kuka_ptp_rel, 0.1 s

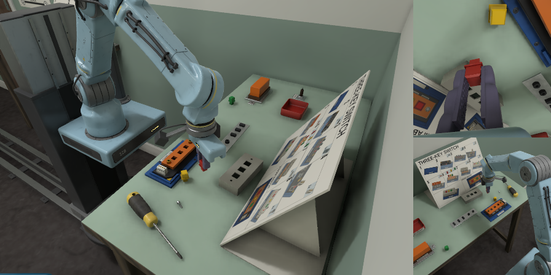R joints 18 31 10 94 -24 65 -85, 581 -103 80, 0 0 -100, -88 48 0, 15. Torso joints 437. Camera 856 -500 513, -44 67 -61, 84 54 -2

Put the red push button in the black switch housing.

PTP_REL {A1 0.45, A2 -1.64, A3 1.12, A4 2.94, A5 -0.09, A6 -1.28, A7 -2.50}
GRIP(12.4)
